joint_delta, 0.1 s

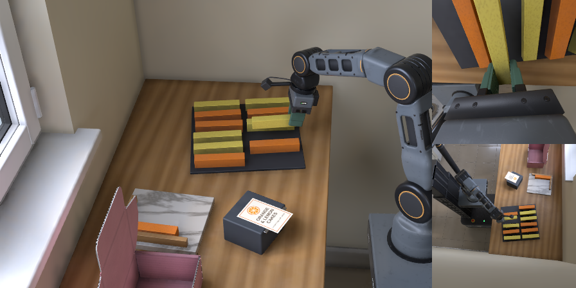R joints 45 9 103 10 61 -56, 386 -285 80, 18 3 -98, 13 -99 0, 24. Torso joints 333. Camera 388 1377 1292, 11 -78 -61, -99 -9 -6

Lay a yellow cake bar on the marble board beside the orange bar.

R446471501483523575499
